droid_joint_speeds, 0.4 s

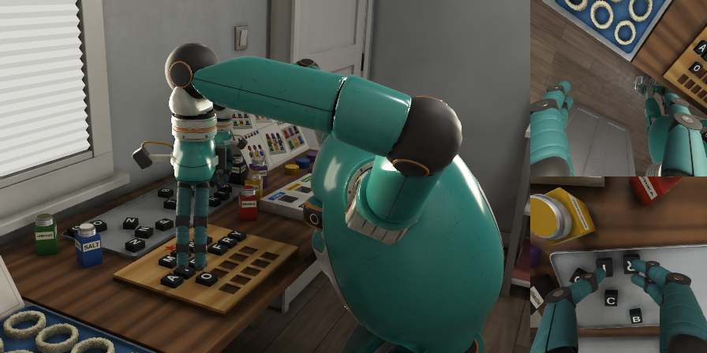R joints 96 110 -68 127 104 -81 -19, 381 -365 72, 1 1 -100, 48 87 1, 35, tips 0 -27 145, 12 25 147, -12 25 147. L joints 46 129 -2 105 -50 98 -67, 372 402 258, 0 0 -100, 0 -100 0, 126, tips 0 75 145, 12 -74 147, -12 -74 147. Torso joints 392. Base. Camera 293 1153 606, -2 -95 -32, -100 2 2

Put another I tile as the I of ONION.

[-0.15, 0.11, -0.10, -0.08, -0.07, 0.19, -0.23, 0.72, 0.000, 0.000, 0.000, 0.000, 0.000, 0.000, 0.000, 0.000, 0.000, 0.01, 0.00, 0.00, 0.00, 0.00, 0.00, 0.00, 0.00, 0.000, 0.000, 0.000, 0.000, 0.000, 0.000, 0.000, 0.000, 0.000, 0.000, 0.000, 0.000, 0.000]
